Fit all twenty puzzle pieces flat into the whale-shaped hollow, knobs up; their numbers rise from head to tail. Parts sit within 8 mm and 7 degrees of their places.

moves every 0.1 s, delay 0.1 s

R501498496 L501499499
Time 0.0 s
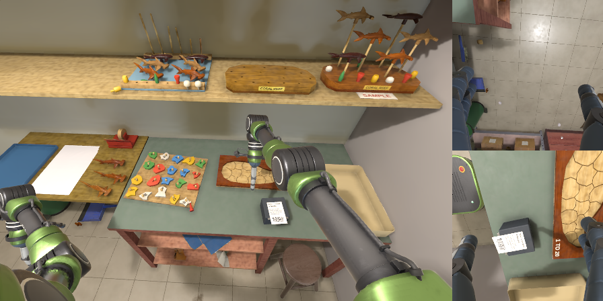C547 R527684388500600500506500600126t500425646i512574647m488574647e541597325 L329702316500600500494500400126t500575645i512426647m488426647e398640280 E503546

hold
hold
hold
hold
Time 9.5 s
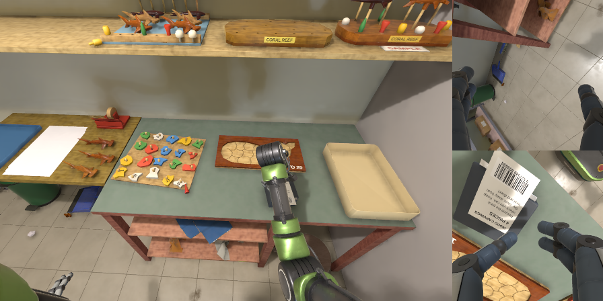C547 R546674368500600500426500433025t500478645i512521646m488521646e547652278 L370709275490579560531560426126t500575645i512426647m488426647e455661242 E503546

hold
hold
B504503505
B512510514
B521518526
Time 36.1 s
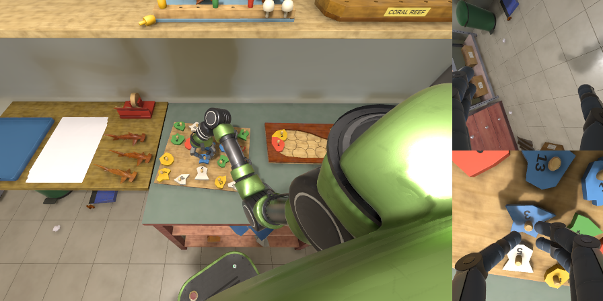C557 R474693370500600500598500521014t500484646i512516647m488516646e527654296 L366705194457579543568560458126t500575645i512426647m488426647e455658216 E468556

R500509499t500505500i500495500m500495500
Rt500505500i500495500m500495500
Rt500501500i500499500m500495500
R501501500t500499500m500495500
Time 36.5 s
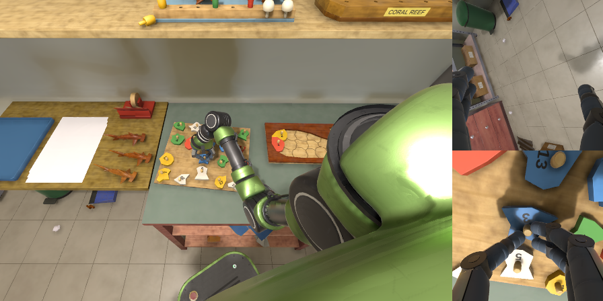C557 R473696370500600500598500521005t500489646i512512647m488510647e527654296 L366705194457579543568560458126t500575645i512426647m488426647e455658216 E468556

Ri500500499m500495500
R501501500t500502499i500497499m500500499
Rt500505498m500500499
hold
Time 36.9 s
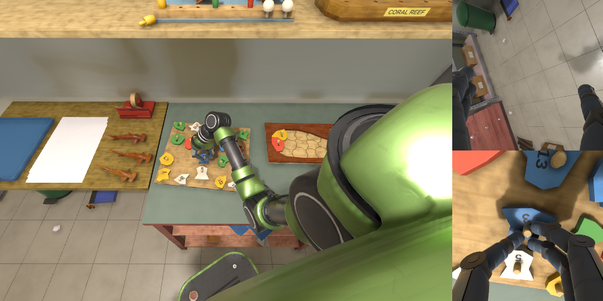C557 R474696370500600500598500521004t500488645i512512647m488507646e527654296 L366705194457579543568560458126t500575645i512426647m488426647e455658216 E468556

hold
R501490499t500502499
R501480499
R502470500i500496499
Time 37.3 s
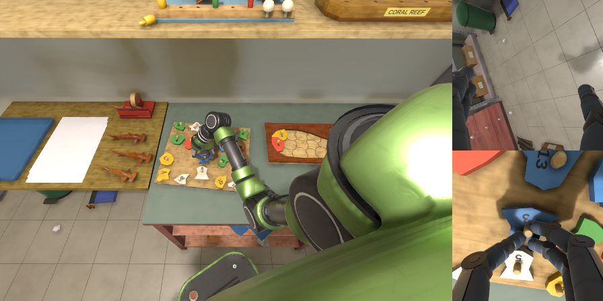C557 R474694370500600500598500521003t500490645i512513647m488507646e527654296 L366705194457579543568560458126t500575645i512426647m488426647e455658216 E468556

R506465500500497500500
R518468502500490501500
R533473504502482502500
R551478506510476506500
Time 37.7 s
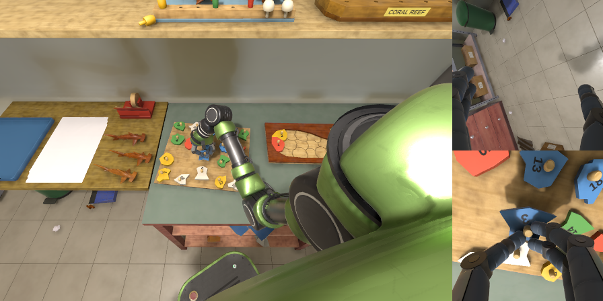C557 R476685370500600500597500526003t500489645i512512647m488507646e527653299 L366705194457579543568560458126t500575645i512426647m488426647e455658216 E468556

R565481507521474510500
R572484506532473509500
R573486504540472505500
R566488503544469496500
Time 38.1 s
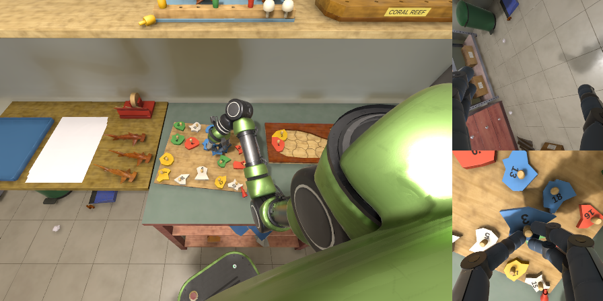C557 R495680373488597521586500551003t500489645i512512647m488507646e535656289 L366705193457579543568560458126t500575645i512426647m488426647e455658216 E468556

R558490503544467486500
R548492503541464476500
R542494503536462469500
R537495502530461464500
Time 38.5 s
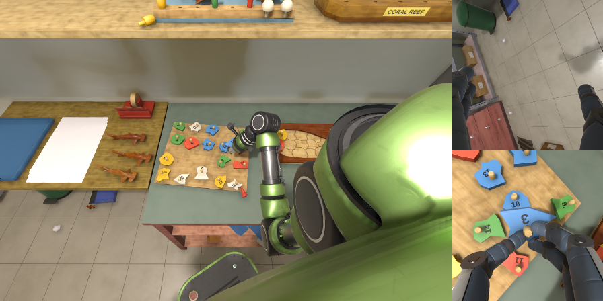C556 R512677376486580558562462569003t500489645i512512647m488507646e538658275 L366705194457579543568560458126t500575645i512426647m488426647e455658216 E468556

R533496502524460460500
R531497502518459458500
R529498503512458456500
R529499503505457455500
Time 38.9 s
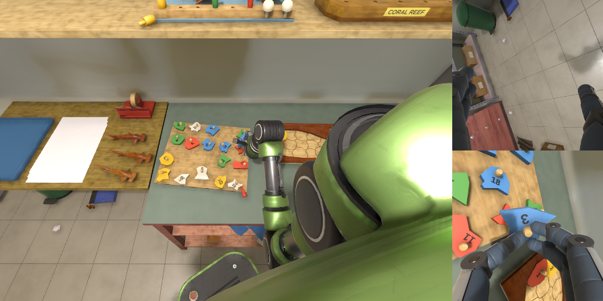C556 R523675377488568572508428569003t500489645i512512647m488507646e539658270 L366705194457579543568560458126t500575645i512426647m488426647e455658216 E468556

R530500504499458454500
R532502505493458455500
R535503506487459456500
R539504507480460459500
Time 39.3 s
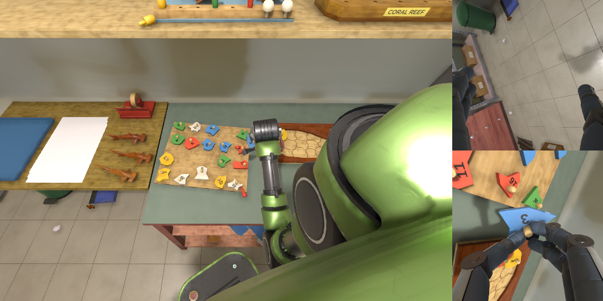C556 R533676379490575566439443556003t500489645i512512647m488507646e538658273 L366705194457579543568560458126t500575645i512426647m488426647e455658216 E468556

R545506508473462462500
R554508511466465470500
R563510512460468479500
R568512513459473491500
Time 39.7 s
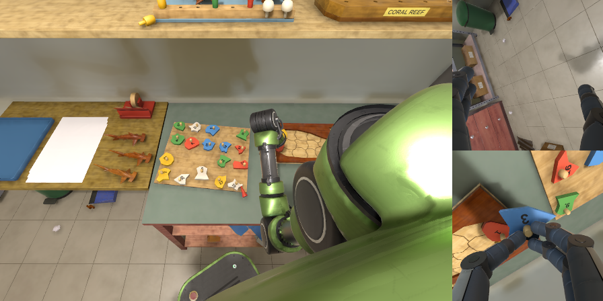C556 R546678381499591542410481538003t500489645i512512647m488507646e538657288 L366705194457579543568560458126t500575645i512426647m488426647e455658216 E468556

R569514512461477500500
R560516509472481504500
R547519506483483503500
R529522502493488502500
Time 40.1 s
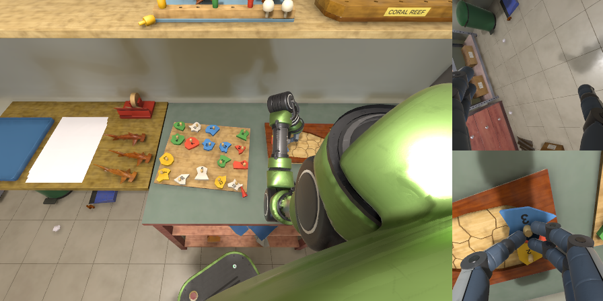C557 R566683384495600504402495519003t500489645i512512647m488507646e543652303 L366705193457579543568560458126t500575645i512426647m488426647e454658216 E468556

R514523501
R505517499
hold
hold
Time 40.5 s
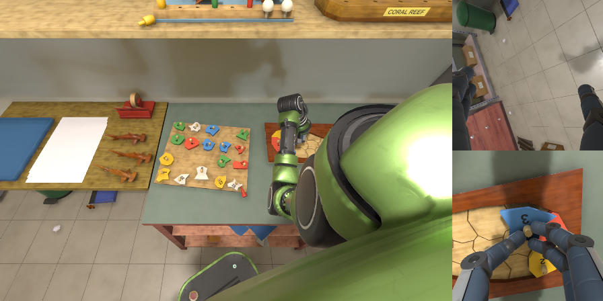C557 R571690384494600499401494511003t500489645i512512647m488507646e544652303 L366705194457579543568560458126t500575645i512426647m488426647e455658216 E468556

hold
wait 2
R500500499
R500501499501502501500
R500503499501503502500
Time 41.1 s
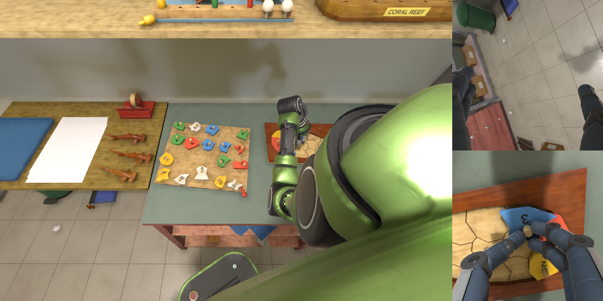C557 R571691384494600500401494511003t500489645i512512647m488507646e544652303 L366705194457579543568560458126t500575645i512426647m488426647e455658216 E468556

R500505499
R500506499
R500507499
R500507499
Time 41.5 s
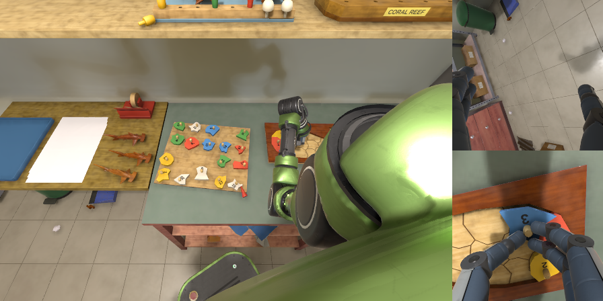C557 R571692384493600501401493514003t500489645i512512647m488507646e544652303 L366705194457579543568560458126t500575645i512426647m488426647e454658216 E468556

R500507499
R500507499
R500506499
R499505499500500498500
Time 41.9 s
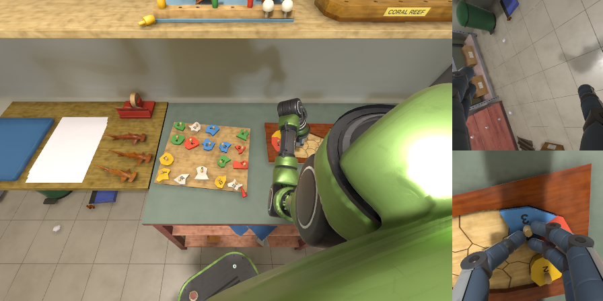C557 R571695384493600501401493514003t500489645i512512647m488507646e544652302 L366705194457579543568560458126t500575645i512426647m488426647e454658216 E468556

R499503499500500494500
R498501499499500492500
hold
R499500499500500496500
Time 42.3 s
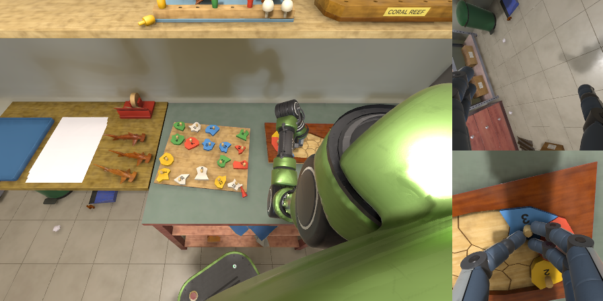C557 R571696384498600500401498514003t500489645i512512647m488507646e543652302 L366705194457579543568560458126t500575645i512426647m488426647e454658216 E468556

hold
hold
hold
Rt500502500i500497499
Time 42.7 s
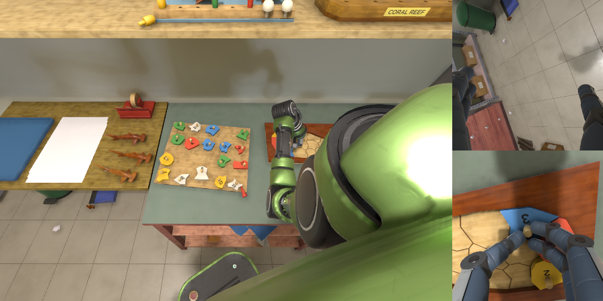C557 R571696384500600500401500514003t500489645i512512647m488507646e543653302 L366705194457579543568560458126t500575645i512426647m488426647e455658216 E468556

Rt500501500i500499500
Rt500499500i500501500m500501500
Rt500498500i500502500m500503500
R501500499500499500500t500496500i500504500m500504500
R501498499t500495500i500505500m500505500
R500489499t500491500i500508500m500511501
R498479499500501500500m500510501
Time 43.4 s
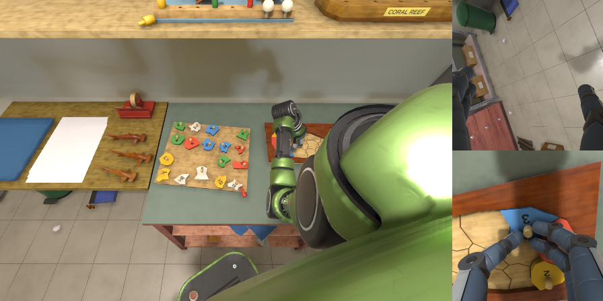C557 R571696384500600500401500513012t500484645i512516647m488511646e543653302 L366705194457579543568560458126t500575645i512426647m488426647e454658216 E468556

R490472500500505500500m500508501
R479470502502509500500
R462473503509511498500m500502500
R446476504519513497500
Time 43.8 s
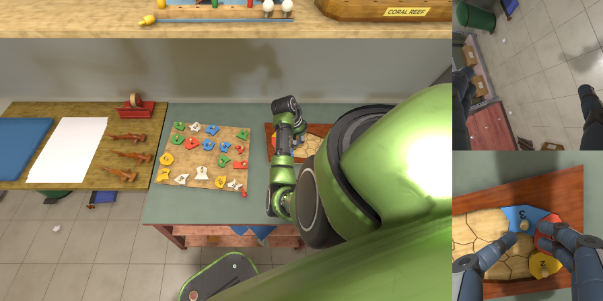C557 R567688385500600501402500518025t500478645i512522647m488520647e541652304 L366705194457579543568560458126t500575645i512426647m488426647e454658216 E468556

R431480504530517500500
R422483504538521506500i500499499
R424486503540528516500
R430489503538533526500
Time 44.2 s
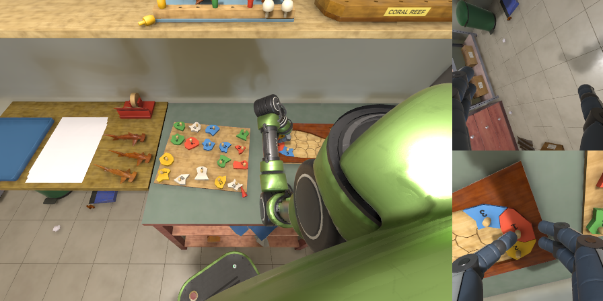C557 R547682387503595531407492535026t500478645i512521647m488521647e536655293 L366705194457579543568560458126t500575645i512426647m488426647e455658216 E468556

R440491503532538535500
R449494503524541541500
R456495503516543544500
R460497503509544546500
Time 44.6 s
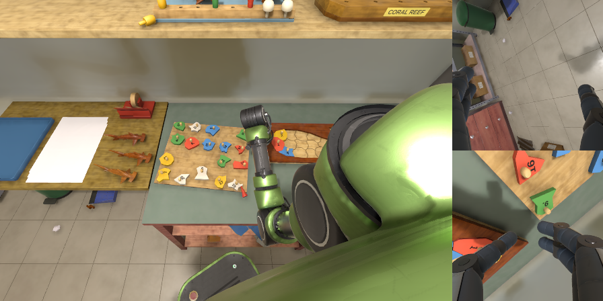C556 R526679389491576564442443559025t500478645i512521646m488521647e536657285 L366705194457579543568560458126t500575645i512426647m488426647e455658216 E468556

R463498503501545546500
R464499504494546546500
R464500505486546544500
R463502505479545541500
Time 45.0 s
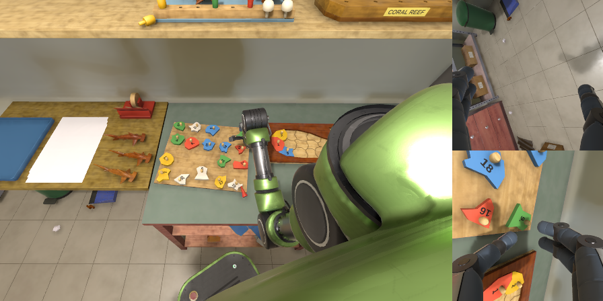C556 R516678391488571569498430571025t500478645i512521646m488521647e536657286 L366705194457579543568560458126t500575645i512426647m488426647e455658216 E468556

R460503506471544537500
R456503508465543532500
R448503510459541524500
R440504511454539514500
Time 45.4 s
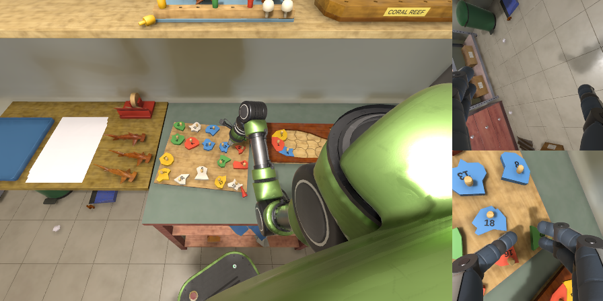C556 R503680392488585552555462574025t500478645i512521646m488521647e533654299 L366705194457579543568560458126t500575645i512426647m488426647e455658216 E468556

R431504512453537504500
R425503511457538496500
R422502510468544496500
R421503508481553497500
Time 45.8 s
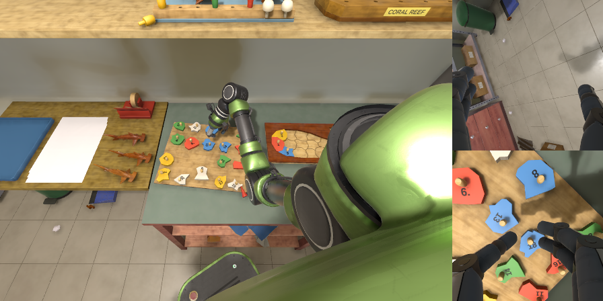C557 R482682395496599510584497555025t500478645i512521646m488521647e522642320 L366705194457579543568560458126t500575645i512426647m488426647e455658216 E468556

R420506507492560500500
R419510507498563500500
R420514508501560501500
R425517509502554501500
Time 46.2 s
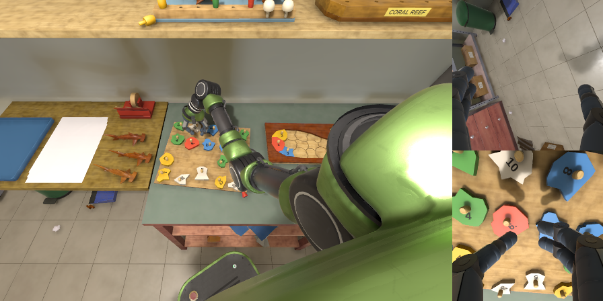C557 R455685398502600498599498489025t500478645i512521646m488521647e512638321 L366705194457579543568560458126t500575645i512426647m488426647e455658216 E468556

R438516508503542501500
R454514506503530501500
R473508503503517501500
hold
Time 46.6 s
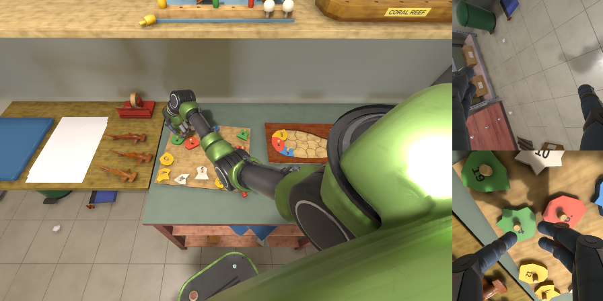C557 R439689400501600498589499454025t500478645i512521646m488521647e503634321 L367705193457579543568560458126t500575645i512426647m488426647e455658216 E468556

R497501501
hold
hold
hold
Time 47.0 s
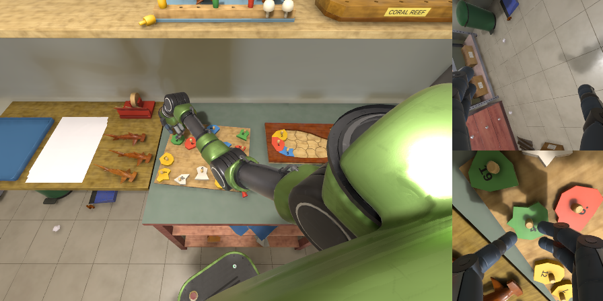C557 R437690400500600500587500450025t500478645i512521646m488521647e502634321 L366705193457579543568560458126t500575645i512426647m488426647e455658216 E468556

hold
hold
R502499499
hold
R502500499
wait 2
R502505499500501500500t500505500i500496500m500495500
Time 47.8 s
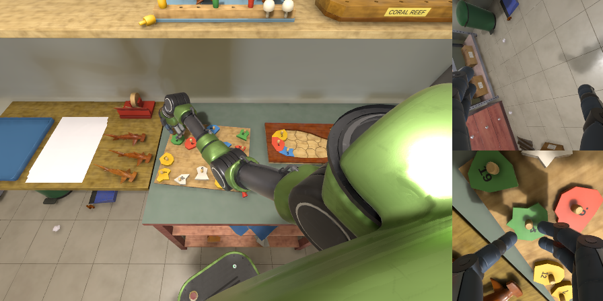C557 R437690400500600500587500450025t500478645i512521646m488521647e503634321 L366705193457579543568560458126t500575645i512426647m488426647e455658216 E468556

R502510499
R502514499t500505500m500495500
R501515499t500505500i500496500m500495500
R501512499t500505500i500496500m500495500
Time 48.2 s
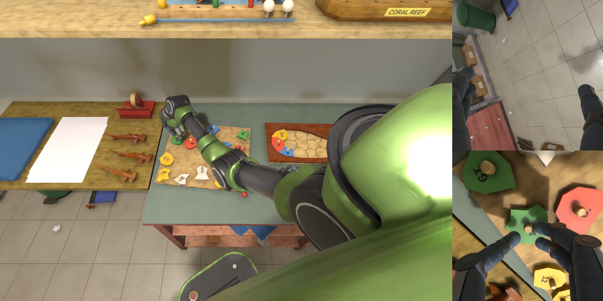C557 R437694400500600500586500449015t500484645i512517646m488516647e503634321 L366705193457579543568560458126t500575645i512426647m488426647e455658216 E468556

R501509499t500505500i500496500m500495500
Rt500505500i500496500m500495500
Rt500505500i500496500m500495500
Rt500501500i500499500m500495500
